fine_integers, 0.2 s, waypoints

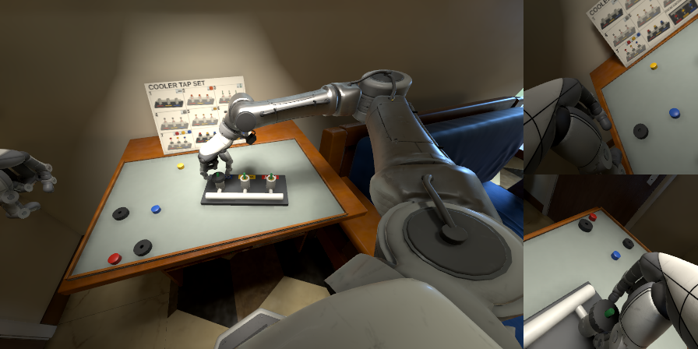R 564 -116 91, 1 -1 -100, 14 99 -1, 29, tips 13 19 134, 16 82 136, 6 47 80, -11 43 71. L 528 237 225, 0 0 -100, -97 26 0, 15, tips 16 -28 122, 18 -73 123, 7 -47 80, -11 -44 71. Base. Camera 126 -39 506, 62 -35 -70, -49 -87 0
56436,-11599,9074,2204,31258,-151,2910,1338,1904,13421,1596,8210,13578,633,4658,7963,-1055,4340,7136,52765,23728,22526,19105,-24929,-19,1528,1602,-2839,12238,1754,-7277,12343,657,-4698,7996,-1072,-4354,7123,0,0,0

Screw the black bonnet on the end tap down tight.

56262,-11501,9274,-4594,31087,-55,2905,1331,2061,13421,1588,7993,13577,623,4668,7983,-1057,4331,7022,52721,23734,22567,19107,-24937,24,1660,1560,-2796,12238,1739,-7325,12421,627,-4731,7993,-1074,-4344,7039,-1,-57,-1
